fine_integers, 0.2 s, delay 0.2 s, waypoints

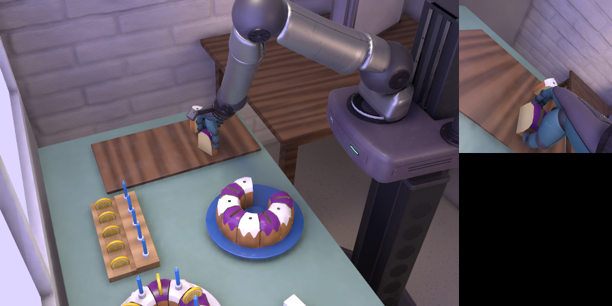R 402 -282 55, 0 0 -100, 20 -98 0, 56, tips 15 10 125, 24 80 125, 6 81 125, -10 40 62, -21 40 56. Base. Camera 658 795 945, -21 -73 -65, -96 29 0
40222,-28215,5524,31238,3216,0,5613,1484,953,12470,2354,8041,12547,626,8092,12541,-963,4006,6171,-2124,3955,5596,0,0,0

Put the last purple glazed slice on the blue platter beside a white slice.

39439,-25899,10516,31389,1190,-41,4084,1484,1548,12472,2304,7713,12538,625,7757,12542,-961,4103,5899,-2126,4057,5333,38,16,4
